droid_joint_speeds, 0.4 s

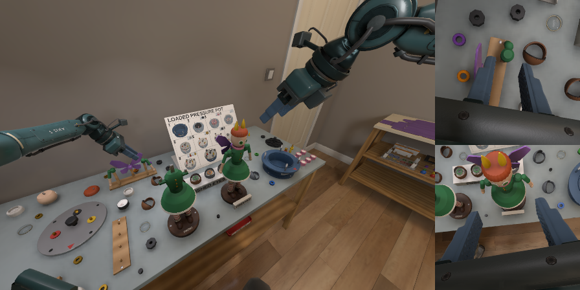R joints 124 35 -96 97 -69 65 15, 495 -43 1153, 38 44 -81, 76 -65 0, 65. L joints 97 68 -111 59 -52 63 -64, 547 505 891, 37 -36 -86, -71 -71 -1, 29. Torso joints 338. Base. Camera 116 20 1287, 82 19 -54, 22 -97 0

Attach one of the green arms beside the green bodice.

[0.00, 0.00, 0.00, 0.00, 0.00, 0.00, 0.00, 0.41, -0.16, -0.17, -0.14, -0.11, 0.21, -0.23, -0.12, 0.73, 0.000, 0.000, 0.000, 0.000]
